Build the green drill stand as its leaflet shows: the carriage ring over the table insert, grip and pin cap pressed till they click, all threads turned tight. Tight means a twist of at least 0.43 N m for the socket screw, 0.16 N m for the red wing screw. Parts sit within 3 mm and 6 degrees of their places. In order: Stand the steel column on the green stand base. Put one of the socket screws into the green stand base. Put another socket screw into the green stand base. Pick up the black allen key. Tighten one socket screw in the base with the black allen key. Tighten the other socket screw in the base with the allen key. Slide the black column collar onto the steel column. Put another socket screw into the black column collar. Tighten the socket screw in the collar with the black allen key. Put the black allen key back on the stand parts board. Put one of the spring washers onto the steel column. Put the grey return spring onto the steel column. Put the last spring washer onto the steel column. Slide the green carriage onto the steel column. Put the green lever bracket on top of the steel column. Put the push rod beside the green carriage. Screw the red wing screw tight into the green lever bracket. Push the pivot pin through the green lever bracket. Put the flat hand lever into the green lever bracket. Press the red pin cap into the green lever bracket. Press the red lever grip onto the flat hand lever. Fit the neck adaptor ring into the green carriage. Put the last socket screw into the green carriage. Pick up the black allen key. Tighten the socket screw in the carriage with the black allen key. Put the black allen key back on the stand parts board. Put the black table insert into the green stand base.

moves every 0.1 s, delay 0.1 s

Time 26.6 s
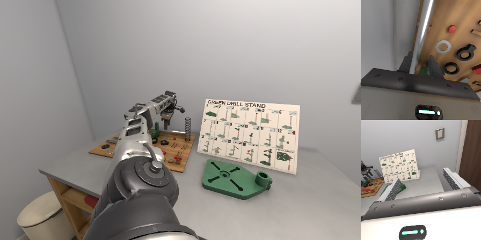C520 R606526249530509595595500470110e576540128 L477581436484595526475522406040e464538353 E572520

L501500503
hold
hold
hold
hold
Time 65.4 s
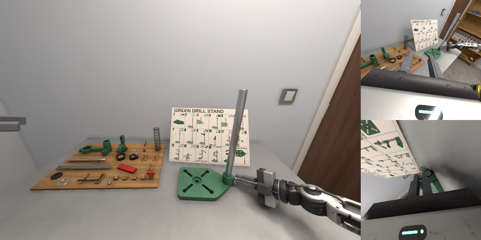C521 R558603348433534566497588453008e624562249 L405527318575526561563500422038e369537217 E495521

hold
R499499500500500500510 L500500500500500500476
R499499500500500500508
hold
hold
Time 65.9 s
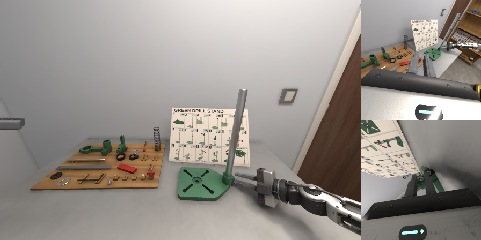C521 R558603348433534566497588453016e624562249 L405527318575526561563500422014e369537217 E495521

R505498496 L499508503500500504500
R514494487 L499521509499500512500
R519491482503499498500 L498531513499500517500
R517489483507497495500 L498533515499501518500
R513487486510495493500 L497532515499501518500
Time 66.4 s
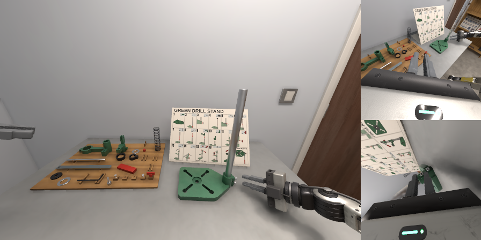C521 R564599341433533567501590457016e626556242 L404539323568542560561513422014e369538221 E495521

R511485488511494493500 L497530513498502517500
R512483489512494492500 L498529512498502516500
R513480488514494491500 L498530513498502516500
R515477487515493491500 L497532514497503518500
R516474486515493490500 L497533514497503518500
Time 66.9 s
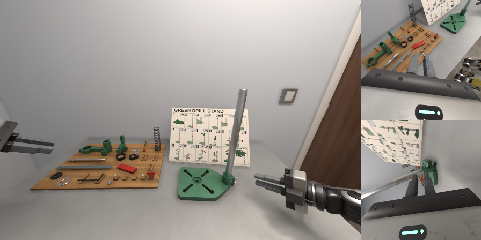C521 R570591335430529566518596478016e627554234 L403554329556561556552526419014e369539228 E495521

R516473486515494490500 L497534515497504518500
R516473486515494490500e493516477 L497534514496505518500
R516473486515494491500e491520480 L497533514496505518500
R516472486516494491500 L496532514495505517500
R516471486516494490500 L496531513495505517500
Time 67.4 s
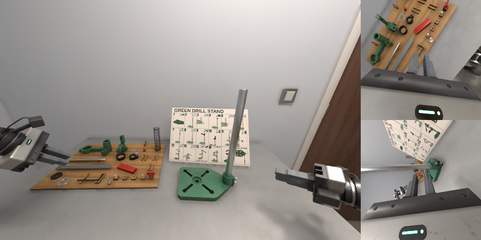C521 R580575327428523565539592511016e623563219 L401573338534582546532536412014e371542243 E495521

R516471486516495490500 L496531513495505517500
R516471486515495491500 L497531512494506517500e508501526
R516470486515495491500 L497530511493506517500
R516470486516495491500 L496527510493507516500
R516471485516495491500 L496525508493507515500
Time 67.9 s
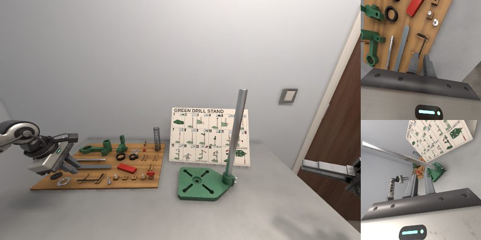C521 R588560320426518564551578537016e620567215 L399588344513593534513533406014e374544254 E495521

R516470486516495491500 L497521506493506513500
R516470486517496491500 L499513504495503509500
R516470486517496491500 L499506502498501504500
R516470485516496491500e501500505
R515471485516496490500e503497506
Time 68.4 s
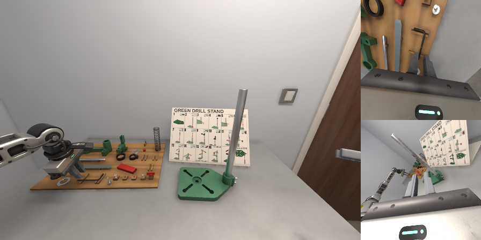C521 R598543311423512563559550564016e619571217 L398596346500597526501526403014e378545263 E495521

R516471486516497491500
R516471486517497491500
R516471486517497491500
R516471486516497491500 L500500500
R515473487516498492500
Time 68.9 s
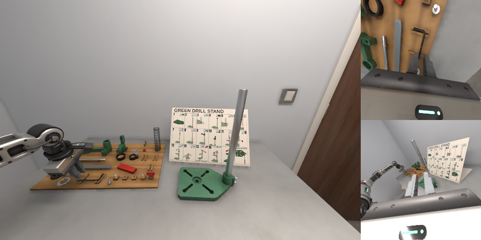C521 R606528304421507561561520576016e621570220 L398596346500597526501526403014e378545263 E495521

R513477488514498493500
R508485492509499495500
R504493497504499498500
R501498499
R500499500501500500500
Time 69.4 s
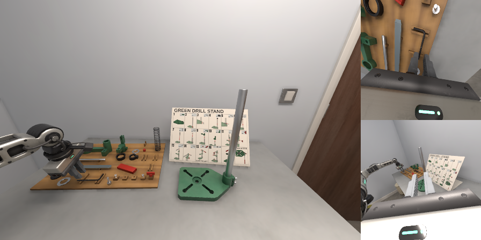C521 R610520299420504560560501580016e622568225 L398596346500597526501526403014e378545263 E495521

R500500500
hold
hold
hold
L500510503500501501500
L501520506
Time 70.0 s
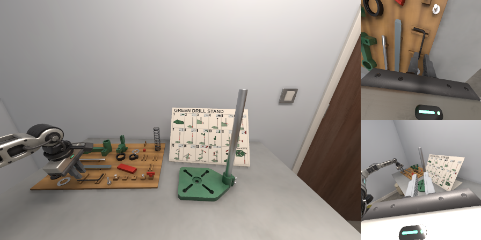C521 R610520299420503560560500580016e622568225 L398596346500597526502526403014e378545263 E495521

L501522506
L500517505
L500514504
L500512503
L500508501
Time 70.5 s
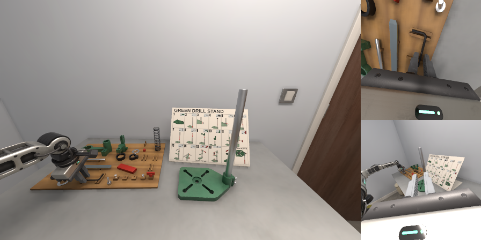C521 R610520299420503560560500580016e622568225 L398605349499597526500526403014e380549265 E495521

hold
hold
hold
L500500500501500500486
hold
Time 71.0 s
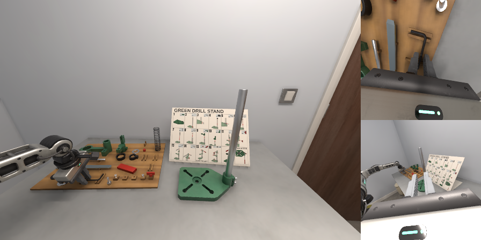C521 R610520299420503560560500580016e622568225 L398608349499597526500526403014e381549265 E495521

L499500500
hold
R497500500500500501500 L500499500
R480502499502500505500 L500491500
R462504498505500509500e485526485 L501482500
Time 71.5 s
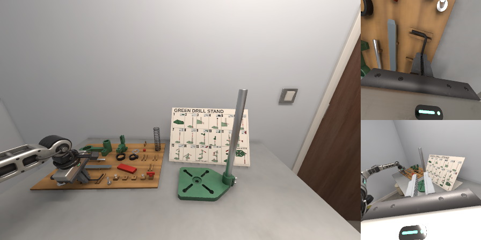C521 R607520299420500560560501580016e621570224 L398606349499596527500527404004e380549265 E495521

R452507498505500511500 L506477499501502500500
R449510498503498512500 L514477497502503499500
R448514500500496512500 L527477494503505499500
R448516502497495512500 L538479491503506499500
R449519504493494511500e487512488 L544481490504507499500
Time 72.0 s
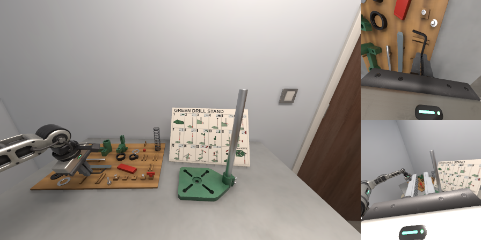C521 R580526299420481557556511582016e610585217 L409594347502595530494531405004e379546264 E495521

R451521506489493510500e493504489 L547482489504507498500
R454523507486492509500e498499492 L548483488504507498500
R458524508485492508500e503494496 L548484488504506498500
R461524509484493507500e507491499 L548485488504506499500
R464524510483493506500 L547485488504506499500
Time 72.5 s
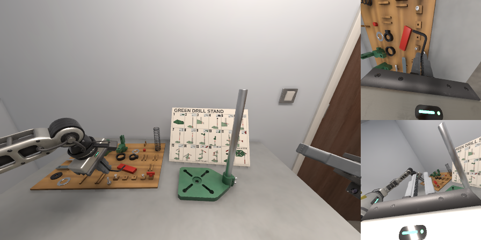C521 R556538303416480550540539583016e610584213 L435585340508592538484538409004e381544268 E495521

R466524511482493505500 L547485487504506499500
R466525512482494505500 L547484487504506499500e511493516
R467526513482494505500 L546482486505507499500
R467526513482494505500 L544482485505507499500
R467527515482495504500 L537481486504506499500
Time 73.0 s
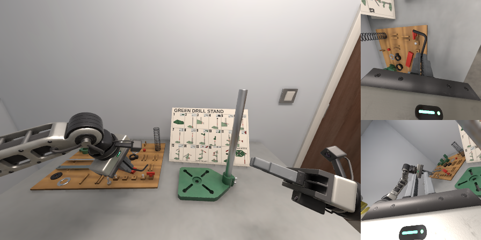C521 R539549309412486546526565571016e616579220 L457577334514589544475546415004e387541275 E495521

R466528516482495504500 L527481488504505500500
R466529517482495504500 L515487492503504500500
R466529517483496503500e498501542 L506495497
R465527518483496503500 L501499499
R463524518483496503500
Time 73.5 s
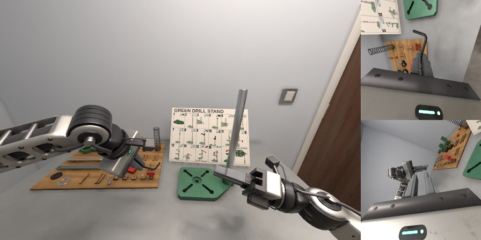C521 R520563317409492540514586549016e619575240 L467570329517587547469550419004e391538280 E495521

R460518516483496503500
R456512513483496503500
R453507511484496503500
R452503509484496503500
R454501507484496502500
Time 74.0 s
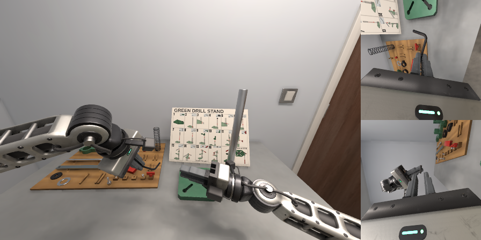C521 R497570324406496534504597522016e611576266 L467570329517587547469550419004e391538280 E495521

R458500505484496502500
R467499504486497502500
R481500503492499501500
R494500501497500500500
R499500500
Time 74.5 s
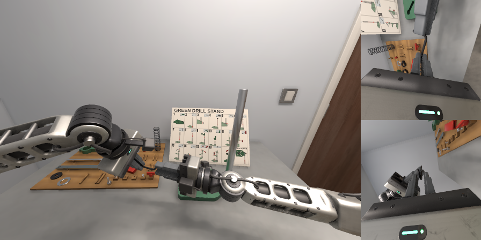C521 R480569326404500530500600500016e601567286 L467570329517587547469550419004e392538280 E495521

hold
hold
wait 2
R491500502501500498500
R482499504502501497500
R480499505
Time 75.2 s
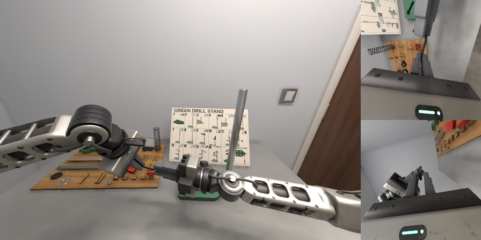C521 R478569326404501530501600501016e599565288 L467570329517587547469550419004e391539280 E495521

R484500504
R491501503
hold
hold
hold
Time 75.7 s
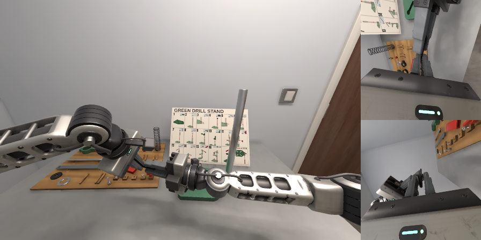C521 R471569328405502530502600502016e593562294 L467570329517587547469550419004e391539280 E495521

R500500500500500500484
hold
hold
hold
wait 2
L500500500500500500511
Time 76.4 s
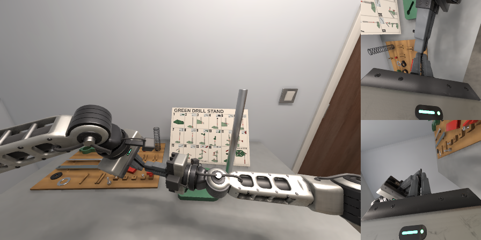C521 R471569328405502530502600502004e593562294 L467570329517587547470550419004e391539280 E495521

hold
hold
hold
L499494497
L497483491
L496481489
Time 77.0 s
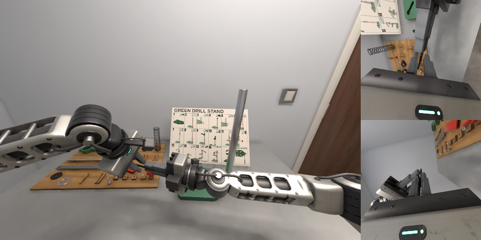C521 R471569328405502530502600502004e593562294 L467569329517587547470550419015e391538279 E495521

L498489494
R507495494502499497500
R520487483505496493500
R533485475507494491500
R543492474508493490500
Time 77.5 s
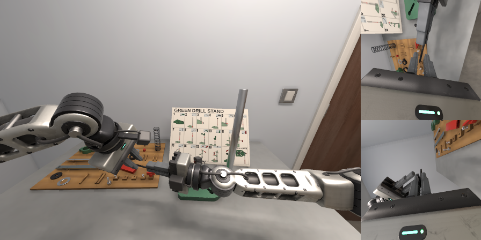C521 R475567325404505528507600505004e598555293 L466564326517587547470550419015e390536278 E495521

R548500477507492490500
R550505481507492491500
R551510484507493492500 L506499500499499497500
R552513487507494493500 L518497500497496491500
R553515489506494494500 L531500502496494486500
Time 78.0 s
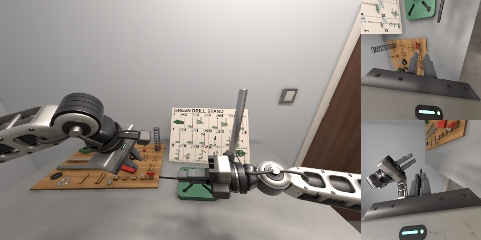C521 R500567314403519518522595521004e618549272 L467564326519587546471550418015e391536279 E495521

R553516491506494495500 L542507507495494484500
R552517493506494495500 L549514511494494483500
R552518496506494495500 L551517513494494483500
R553518498507493495500 L551519514493494484500e528516518
R553518500508493495500 L551520514493494485500e529519516
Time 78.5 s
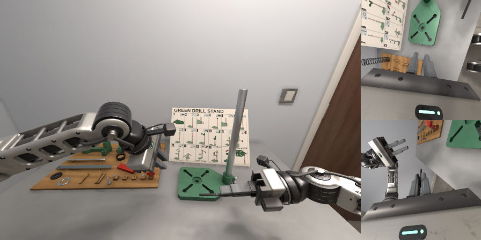C521 R531576309404527510529589535004e627543247 L492569331540582540497545411015e405544290 E495521

R553519503508493495500 L551520514492494485500e531523514
R553519506509493495500 L550521514492494485500e533523512
R551516511511492495500 L549521515491495485500
R548512519513491496500 L549522514491495485500
R543506528514491497500 L548522515491495485500
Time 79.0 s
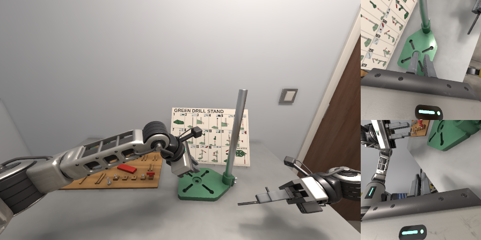C521 R559585312406535503531578554004e628542246 L519581338558575532517528405015e423556296 E495521

R538501536515492498500 L547523514490496485500
R532496540517493500500 L542522513489496485500
R526492540518493502500 L535521511490496487500
R520490538518494503500 L525516507493497490500
R515489535518496504500 L513509504496499494500
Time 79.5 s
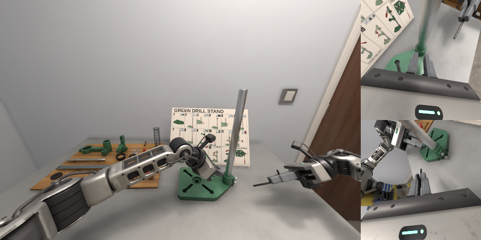C521 R576584329406535500523560577004e624549259 L540591344572565524527505404015e438566296 E495521

R509489531518497504500 L504503502
R502491527518498505500
R498493519526495504500e490504515 L500500500500499500500
R497497508538491501500e496503505
R498499501547488498500e500503499 L500500500500500500500
